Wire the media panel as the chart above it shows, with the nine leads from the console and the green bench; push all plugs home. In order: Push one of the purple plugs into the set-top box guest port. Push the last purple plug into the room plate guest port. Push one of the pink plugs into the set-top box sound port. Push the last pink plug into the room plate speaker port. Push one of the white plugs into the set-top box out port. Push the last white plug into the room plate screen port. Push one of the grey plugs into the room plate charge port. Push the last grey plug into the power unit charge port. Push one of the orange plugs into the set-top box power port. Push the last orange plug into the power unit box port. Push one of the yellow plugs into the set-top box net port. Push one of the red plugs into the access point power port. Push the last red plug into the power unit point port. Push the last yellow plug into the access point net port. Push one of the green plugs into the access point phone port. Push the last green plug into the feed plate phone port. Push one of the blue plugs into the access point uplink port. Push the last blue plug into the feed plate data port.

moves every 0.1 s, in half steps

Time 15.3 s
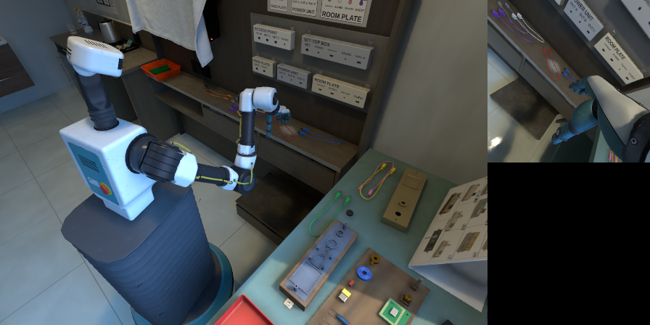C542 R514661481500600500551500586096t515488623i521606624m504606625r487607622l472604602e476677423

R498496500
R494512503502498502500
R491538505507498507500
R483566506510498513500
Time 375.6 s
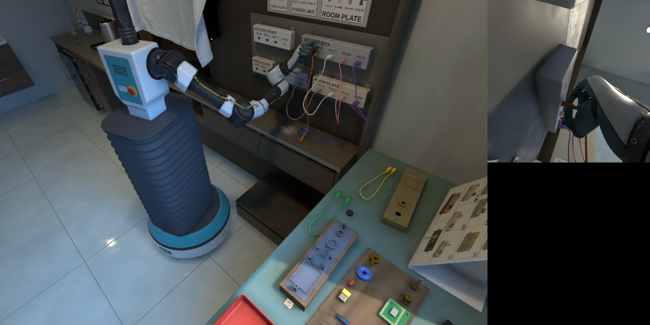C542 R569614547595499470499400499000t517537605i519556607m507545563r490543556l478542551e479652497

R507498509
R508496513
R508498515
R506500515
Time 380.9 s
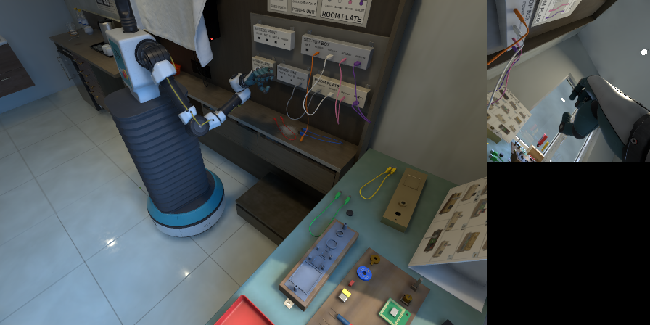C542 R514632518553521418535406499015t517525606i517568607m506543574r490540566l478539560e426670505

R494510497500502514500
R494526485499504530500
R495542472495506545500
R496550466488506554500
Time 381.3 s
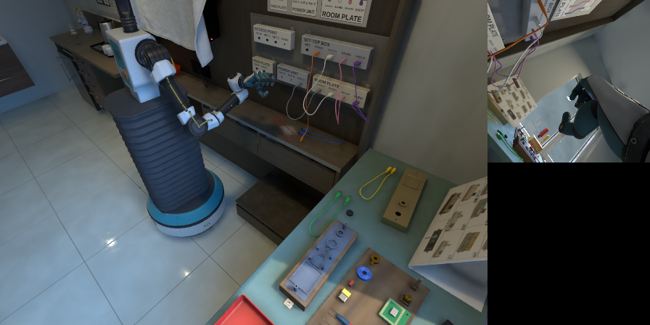C542 R513639514545530416556417499015t517525606i517568607m506543574r490540566l478539560e425670502

R500558464480504557500
R506560463476500555500
R510562461472498552500
R513562458467496550500
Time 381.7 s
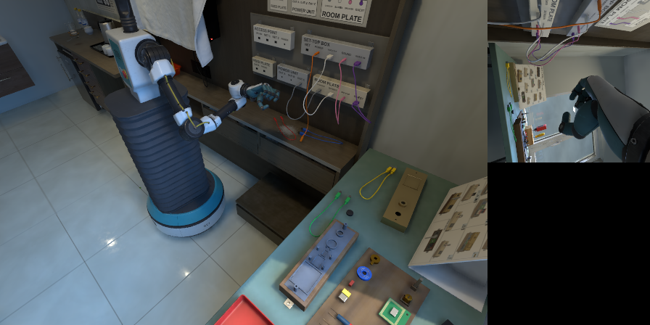C542 R514652506533529410583445512015t517525606i517568607m506543574r490540566l478539560e423666493

R519562454465494548500
R522562449463494548500
R524564447465492548500
R528566444467490548500
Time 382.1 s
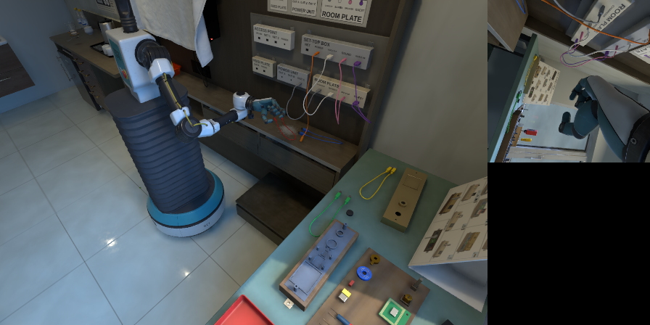C542 R519665495529516406595481526015t517525606i517568607m506543574r490540566l478539560e422659484

R530570442469488550500
R530572442474486551500
R530576448482484554500
R531580456488482556500
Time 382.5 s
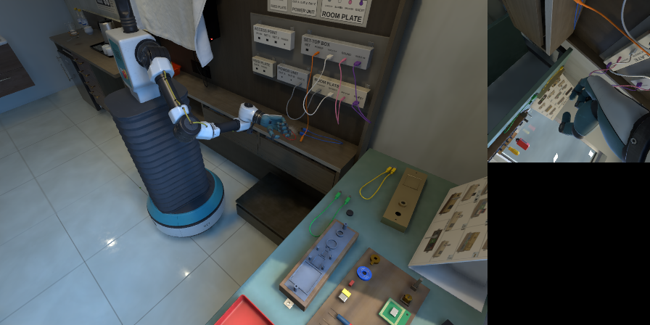C542 R526681483534511407591522536015t517525606i517568607m506543574r490540566l478539560e422653478

R531582474498478553500
R534584494508474551500
R535582522517470544500
R536580548526466537500
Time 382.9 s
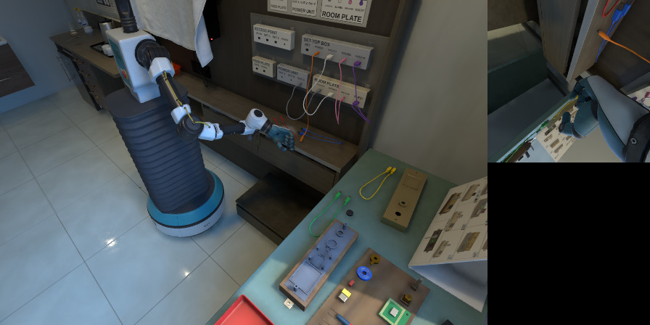C542 R533700484544530415570548553015t517525606i517568607m506543574r490540566l478539560e425654481

R537572574531464529500
R539560594536462518500
R538546606537464510500
R535532611536466502500
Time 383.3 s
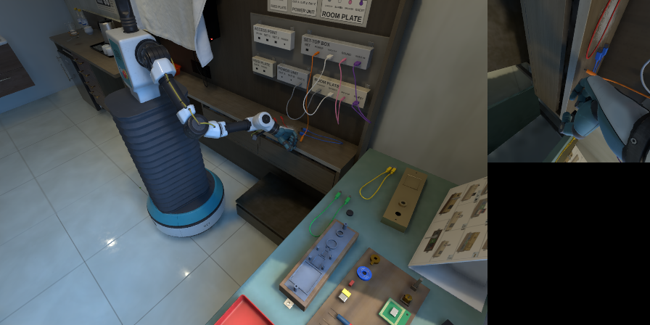C542 R542713504558554439548539579015t517525606i517568607m506543574r490540566l478539560e429661491

R531518615534470496500
R527506614532472494500
R525496598527476493500
R523490574523482493500
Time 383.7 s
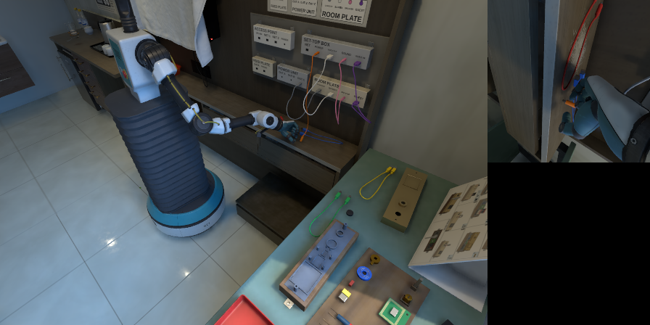C542 R549715526569561462533519592015t517525606i517568607m506543574r490540566l478539560e432665501

R513490541513490494500
R504494516
hold
hold
hold
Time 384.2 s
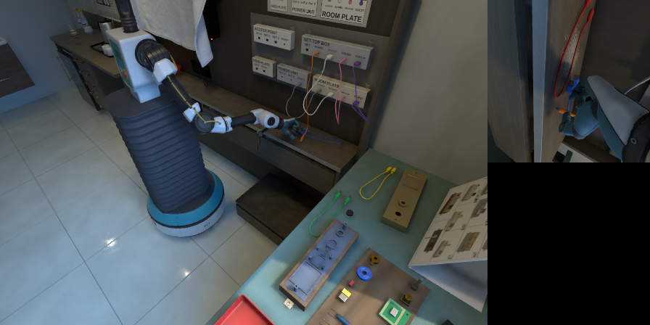C542 R550715529572561467531515594015t517525606i517568607m506543574r490540566l478539560e433666504

hold
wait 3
R507498495500498502500
R519498490
R527498489500500502500
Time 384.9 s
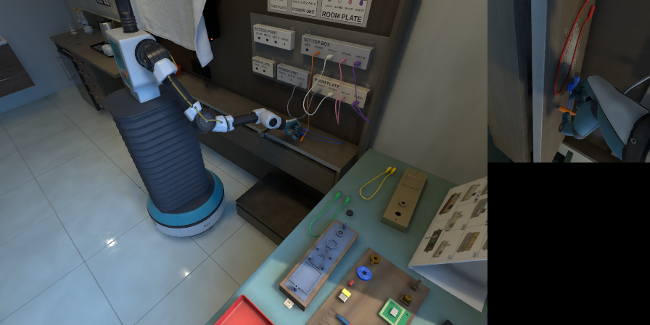C542 R553715528571562467530515594015t517525606i517568607m506543574r490540566l478539560e435665504

R525500491500500504500
R519498494
R513496494
hold
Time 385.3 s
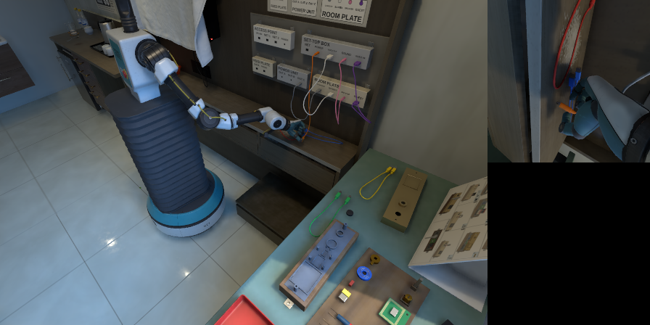C542 R557716526570563468530515594015t517525606i517568607m506543574r490540566l478539560e440663508

hold
R498496500
hold
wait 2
Rt501505500i501495500
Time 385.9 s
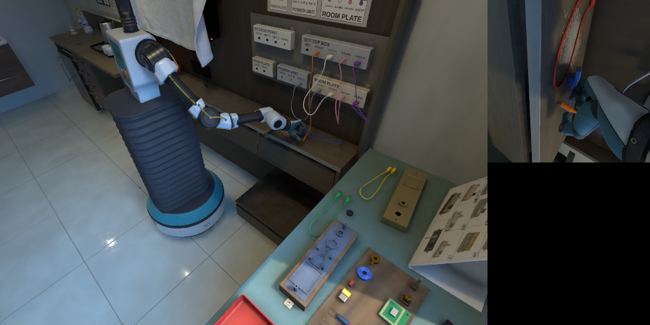C542 R557716526570563468530515594015t517525606i517568607m506543574r490540566l478539560e440663508

hold
Ri500495500
Rt500502500i500495500
Ri500495500
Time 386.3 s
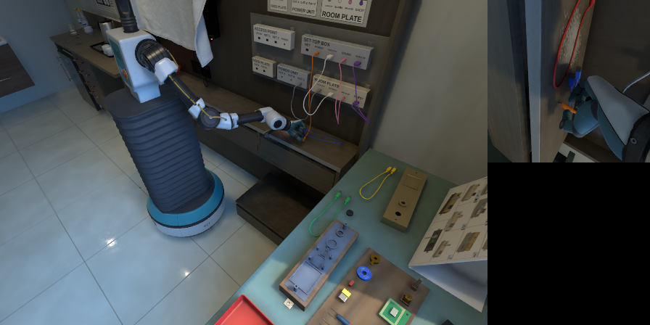C542 R557716526570563468530515594007t518530606i518562608m507543574r490540566l478539560e440663508

Rt500502500i501495500
Rt500503500i501495500
Rt500504500i501495500
Rt500504500i500495500
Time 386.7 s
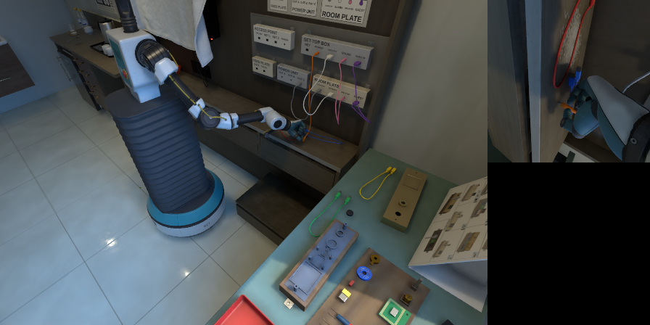C542 R557716526570563468530515594001t518533607i519556608m507543574r490540566l478539560e440663508

Rt500504500i500495500
Ri501495500
Rt500503500i501495499
R494494499t500503500i501496499
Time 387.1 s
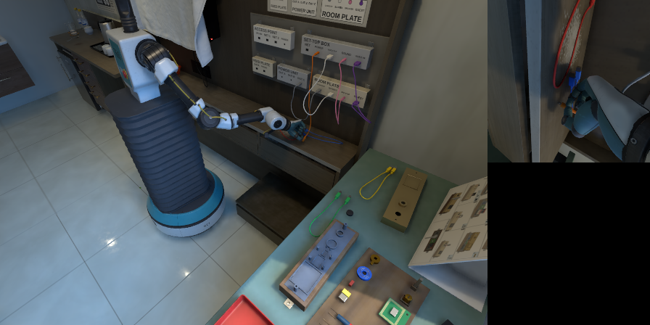C542 R557716526570563468530515594000t518537607i520550608m507543574r490540566l478539560e440663508

R491490495t500505500i500497499
R485488488t500505499
R480488482t500506499
R475488479t500506498
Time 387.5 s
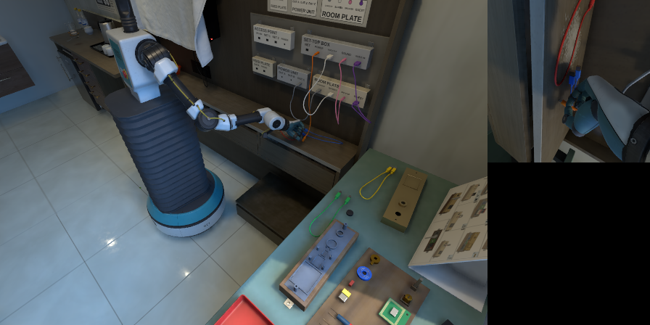C542 R555714524570563468530515594000t517539608i519550609m507543574r490540566l478539560e438662504

R473486477t500506499
R473476479t501507499
R477466489
R482456498t501504497i501496497
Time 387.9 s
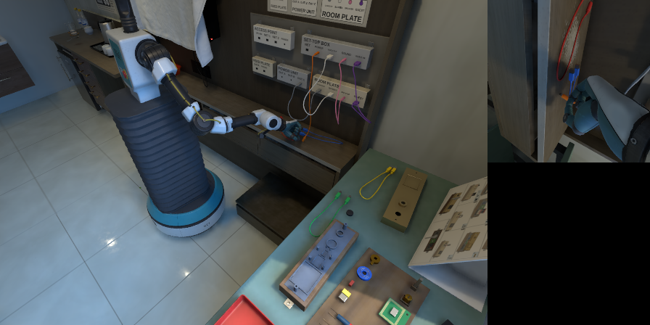C542 R550710520570563468530515594000t517541609i519551609m507543574r490540566l478539560e434659494

R486456504t501506495i501493495m500500497r500500498l501501498
R491466505t502509494i502491494r500500497l501500497
R494482503m500500497r500500497l501500497
Rm500500497r500500497l501500497
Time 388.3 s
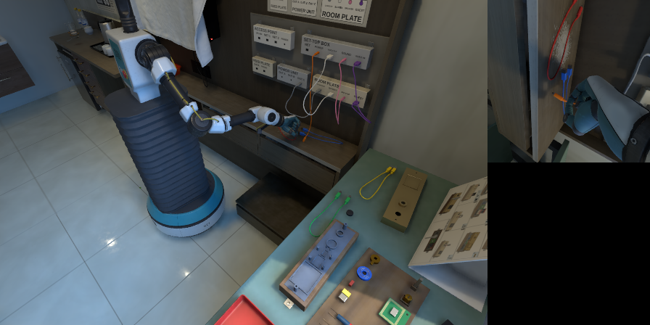C542 R548704520570563468530515594000t517541608i519551609m507543571r490540563l479539557e434656490

Rm500500497r500500497
Rm500500497r500500497l500500498
Rm500500497r500500497l500500498
Rm500500497l500500498
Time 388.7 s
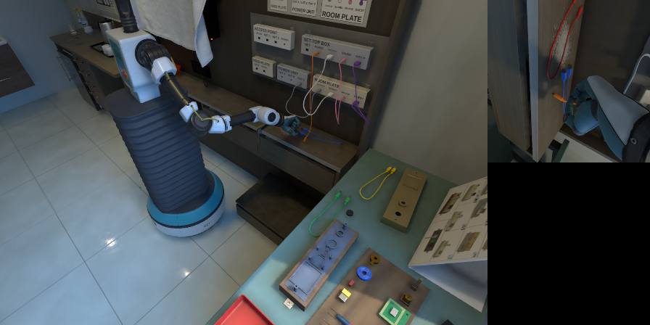C542 R548704520570563468530515594000t517541608i519551609m507544568r490540560l479539554e434656489

Rm500500497r500501497l500501498
Rm500500497
Rm500501498l500501499
Rm500501498r500501499l500501499
Rl500501499
Rm500501499r500501499l500501499
Rr499502499
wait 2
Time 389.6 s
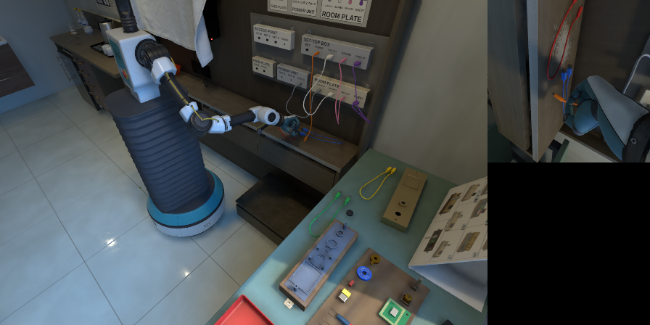C542 R548704520570563468530515594000t517541608i519551609m507545563r490543556l478542551e434656490

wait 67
R501502506504502498500t501507495i501493495m500500501
R505510511508502497500t501499498i500502498m499500503r500499504l501499503
R508516515510504497500t500489499i498513499m500497507r500498508l501498507
R510518515512504497500t500485500i498517500m500498509r500498506l500498505
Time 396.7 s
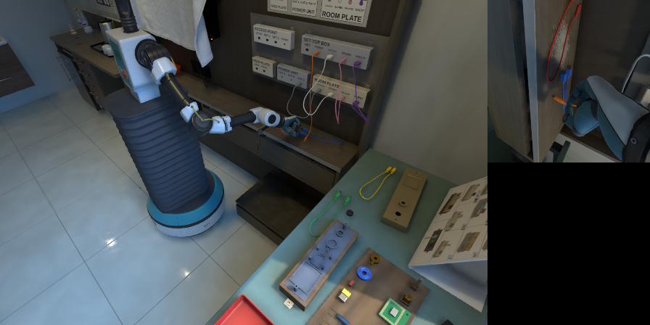C542 R550707522571564469531511594000t517539606i519555607m506544566r490542560l479540554e434659493

R510520517514504496500t500487501
R510520517514504496500m500501505r500500502l500500502
R512520517513504494500t500498500
R514520515513504494500r500500502
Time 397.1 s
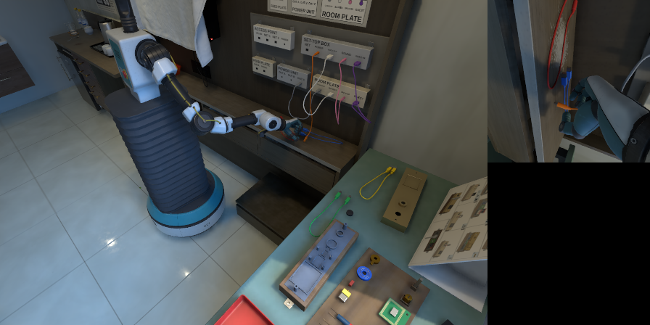C542 R553712526571565474534501594015t517526607i517568608m507544574r490541564l478540558e435662499

R519516508510504497500r500500502l501500501
R522514501506504499500
R528506497r500499501l501500501
R527502493
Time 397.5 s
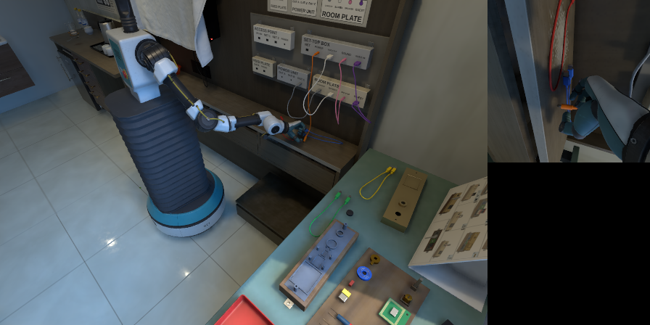C542 R557715526572565475536495593015t517526607i517568608m507544574r490541566l479539559e439662505

R523498491
R515496492
R508494497
R500494500
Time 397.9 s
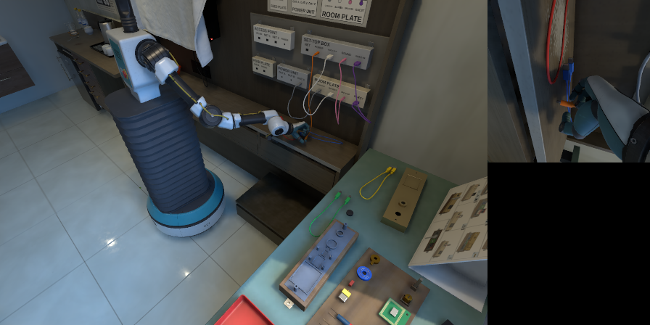C542 R562716525572565475536495593015t517526607i517568608m507544574r490540566l479539559e443660508

hold
hold
hold
Rt500501500i500499500
Rt501505500i501495500
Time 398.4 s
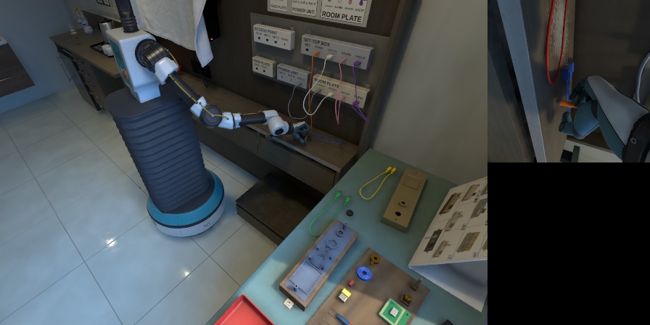C542 R562716525572565475536495593014t517526607i517568608m507544574r490540566l479539559e443660508

hold
Ri500495500
Ri500495500
Rt500501500i501495500
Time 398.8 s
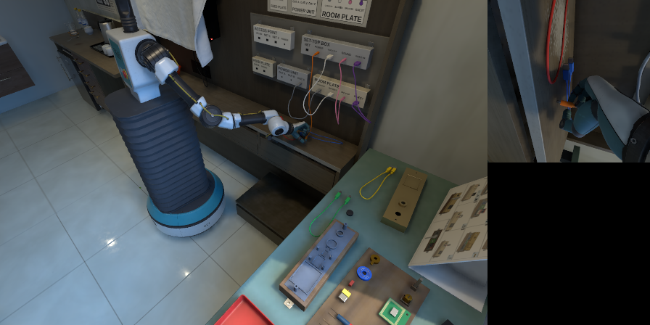C542 R562716525572565475536495593006t518531607i518561608m507544574r490540566l479539559e443660508

Rt500502500i501495500
Rt500503500i501495500
Rt499504500i500495500
Ri500497500
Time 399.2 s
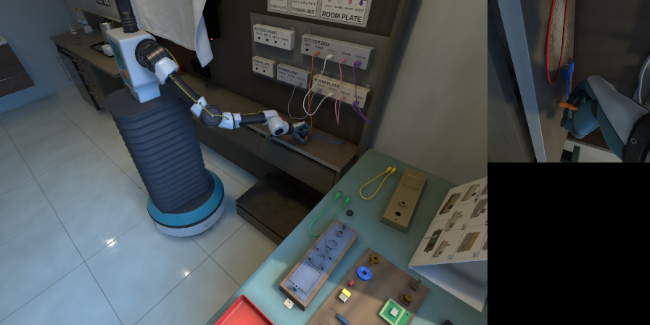C542 R562716525572565475536495593002t517533607i519556609m507544574r490540566l479539559e443660508

Rt500501498i500497498
Rt501503497i501495497m500500497r500501498l500500498
Rt501506496i501494496r500500497
R494492499t501507497i502493496m500500497l501500497
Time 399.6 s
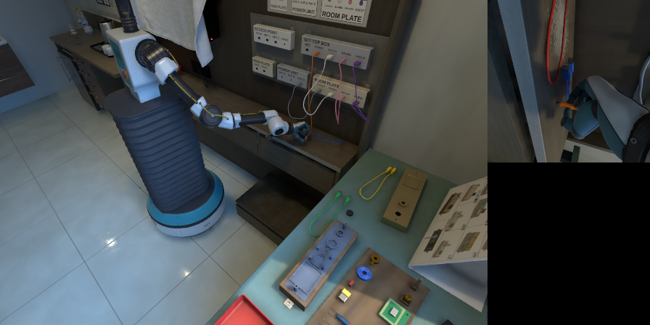C542 R562716525572565475537495593000t518534606i519555608m507544572r490540564l479540558e443660508

R491488495i501493497m500500497r500500497
R485488488m500500497r500500497l501500498
R478488480m500500497r500500497l500500498
R473486477
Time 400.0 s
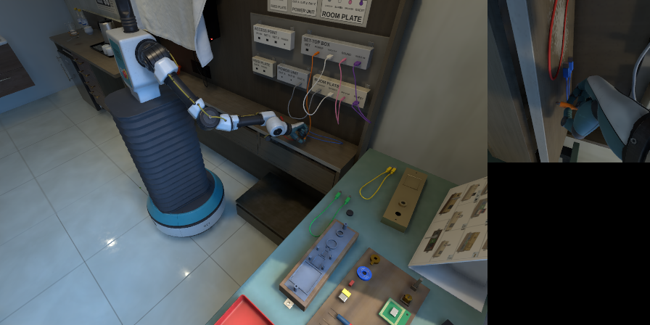C542 R559714521572565475537496593000t518534606i519555608m507544568r490540561l479540555e441660504

R471484477m500500497r500501497l500500498
R474476483
R477464491m500500497r500501497l500501498
R482454498
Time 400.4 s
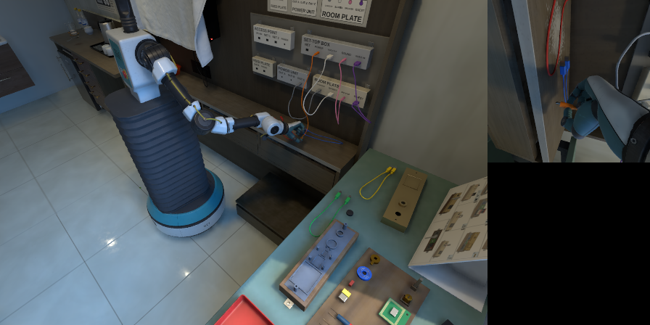C542 R555709518572565475537495593000t518534606i519555608m507544565r490541558l478540553e436658495

R484456502m500501498r500501498l500501498
R490466503
hold
Rt500506497i501493496m500500499r500502499l500501500
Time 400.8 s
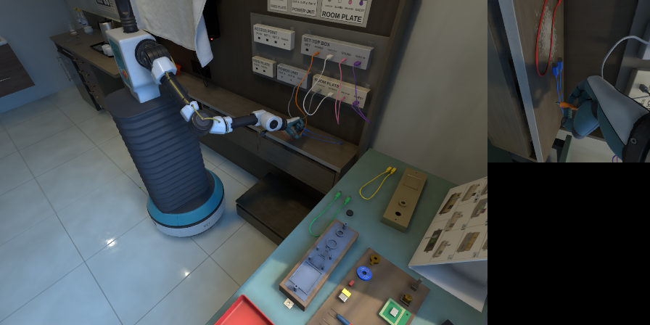C542 R553704518572565475537495593001t518534606i519555608m507545563r490541556l478541551e435656490

hold
R496496502
hold
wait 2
R498494500
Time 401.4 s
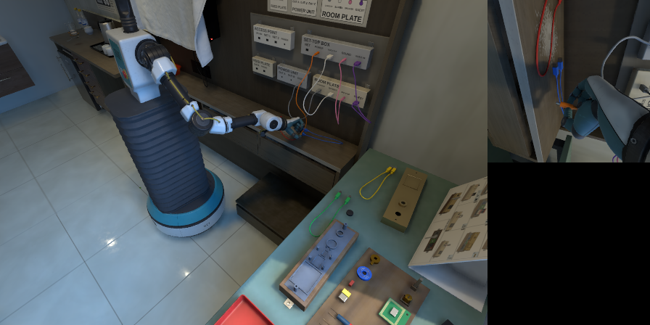C542 R553705518572565475537495593000t517534606i519555608m507545563r490543556l478542551e435656490

Re503504488
Re504508479
R496496502502500500500e503510475
Re507506473
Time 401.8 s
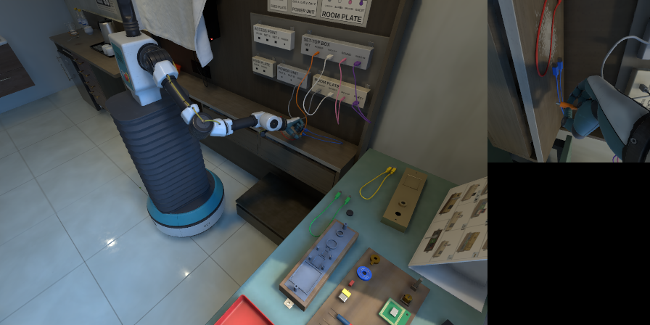C542 R553705518572565475536495593000t517534606i519555608m507545563r490543556l478542551e435657487

Re507506473
R496496500e509504473
Re509500473
Re509498477
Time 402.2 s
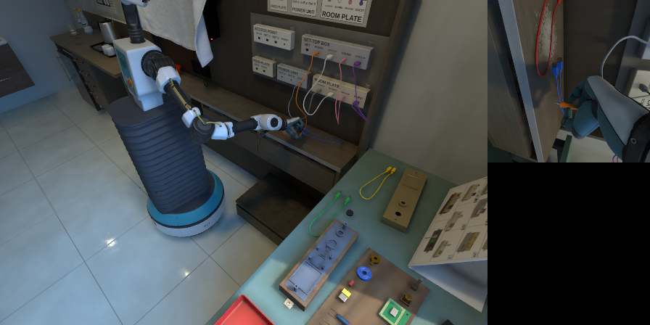C542 R553704518572565476537495593000t517534606i519555608m507545563r490543556l478542551e437658481

R498496502e510496483
Re507498489
hold
hold
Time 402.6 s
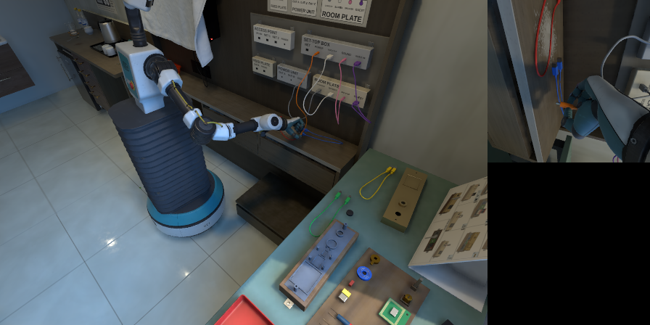C542 R554704519572565476536495593000t517534606i519555608m507545563r490543556l478542551e438657479

hold
hold
hold
R486502485496514502500
R477506470492530503500t501510495i502490493m500500501r499500501
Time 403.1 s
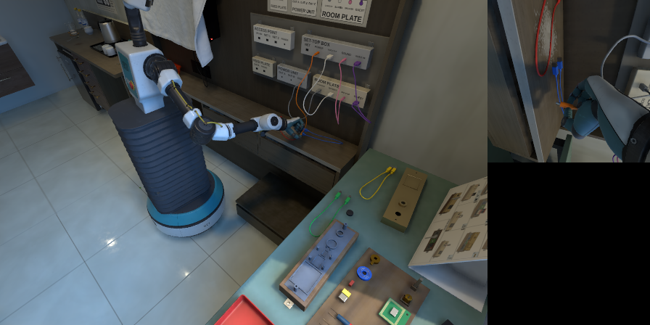C542 R553705517571565473540496592000t517534606i519555608m507545563r490543556l478542551e438657478

R467504461490540499500t501514493i503485490
R467498459487544493500t501515492
R461492456486546485500t502515492i503485490
R453480455483546476500m500500499r500500499
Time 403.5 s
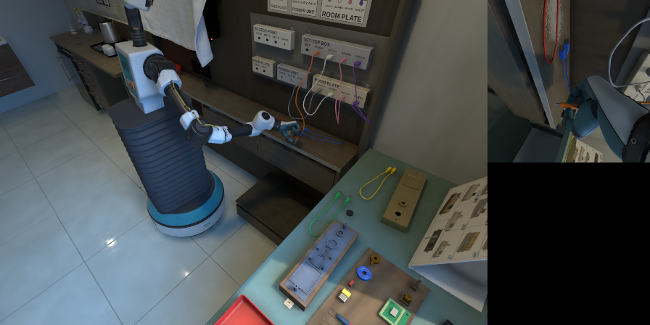C542 R546705508561560448565501576000t516535606i519554608m507545564r489543557l478542551e434658476

R443466458482544464500
R436452465481538456500
R429442474482532448500
R422432485483524444500
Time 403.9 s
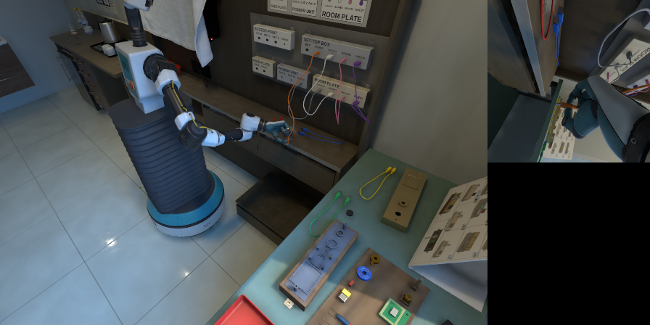C542 R535698500557539428580490558000t517535605i519554608m507545563r490543556l478542551e427658473

R413428496485518439500
R406426503487512439500
R398426510491506437500
R395428514495502436500
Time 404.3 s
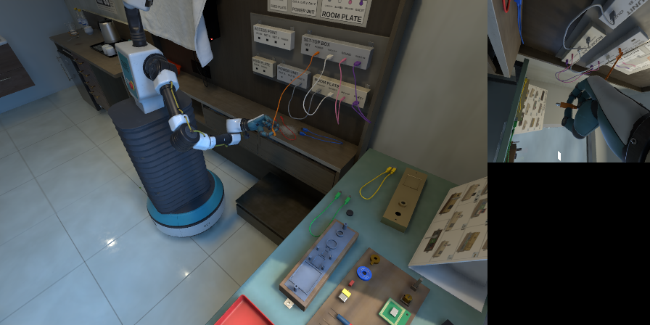C542 R515680499559504419574456552000t517535605i519554608m507545563r490543556l478542551e420659470

R394432520501498436500
R398438524505494437500
R411450530509492439500
R432462538516486442500
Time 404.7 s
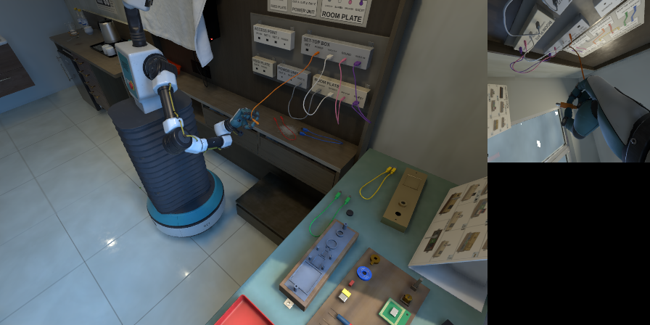C542 R494667504559480422545427552000t517535605i519554608m507545563r490543556l478542551e411664470

R463474550522480447500
R502486566525474455500
R537496580528472463500
R569500591531468474500
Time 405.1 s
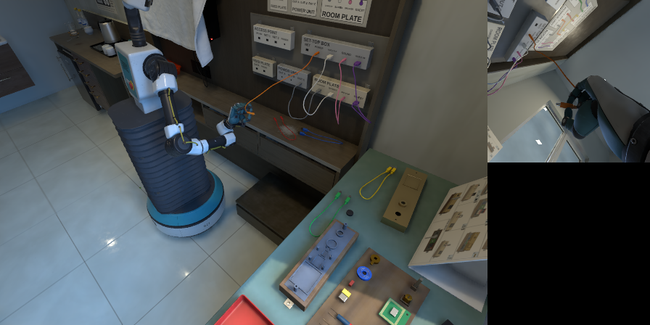C542 R492664517564473428509410542000t517535605i519554608m507545563r490543556l478542551e408679483

R585500595530466484500
R593498594529464493500
R595492594528464497500
R593486594528464499500
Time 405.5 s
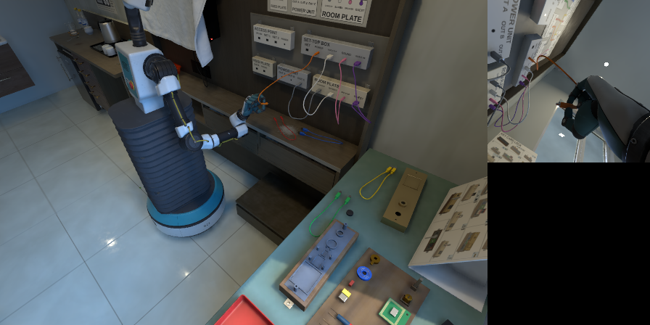C542 R511664536578481440493403522000t517535605i519554608m507545563r490543556l478542551e417691505

R589482594528464501500
R585478595528464503500
R579472594527466503500
R572470582521472504500
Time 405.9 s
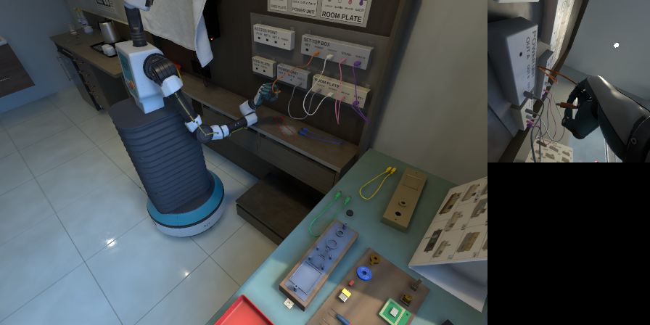C542 R527661554589490455490401503000t517535605i519554608m507545563r490543556l478542551e427693525

R560472566515480504500
R545476545508488503500
R529482527
R514490513
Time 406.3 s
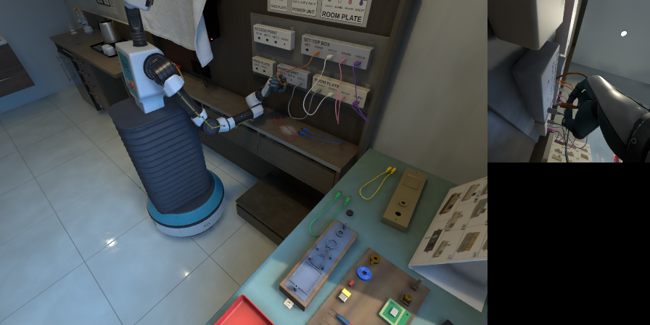C542 R539657566593495465492401493000t517535605i519554608m507545563r490543556l478542551e434691535

R502494504
hold
hold
R500496502504498498500
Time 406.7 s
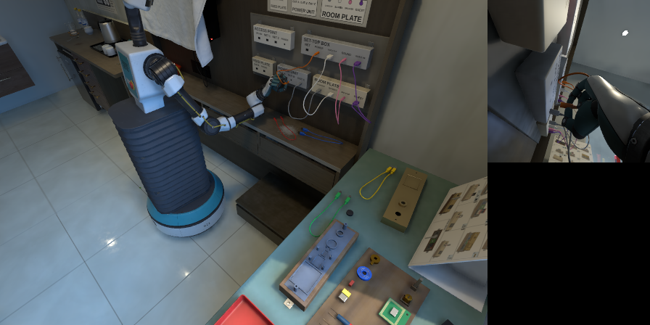C542 R539656567594495465492401492000t517535605i519554608m507545563r490543556l478542551e434690535

R504496504507498493500
R507494505509498491500
R505494507507498491500
R502494504
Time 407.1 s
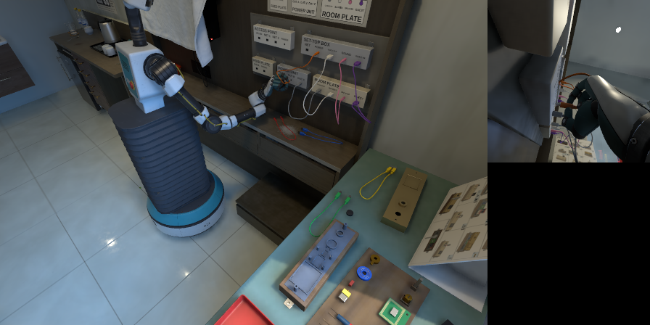C542 R541656568594492466487402487000t517535605i519554608m507545563r490543556l478542551e437689538

R500496502502500498500
hold
R496496500
hold
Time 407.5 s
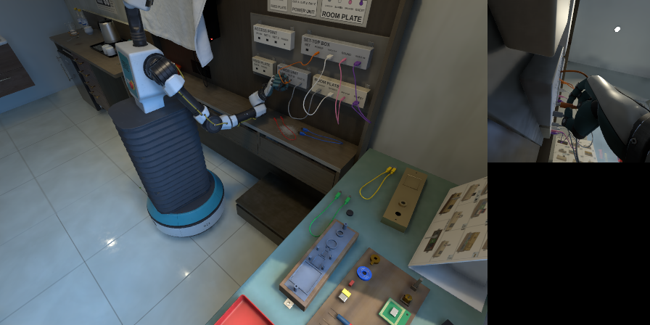C542 R541656568594491466486402486000t517535605i519554608m507545563r490543556l478542551e437689538

hold
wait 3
R498496500
hold
R500496502
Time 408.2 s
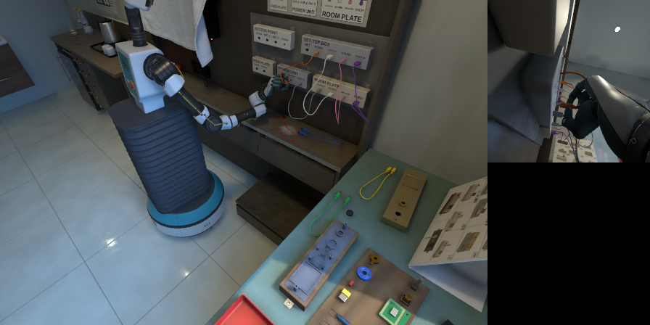C542 R541656568594491466486402486000t517535605i519554608m507545563r490543556l478542551e437689538

R500496504
R501496506
R500496504
R502496504
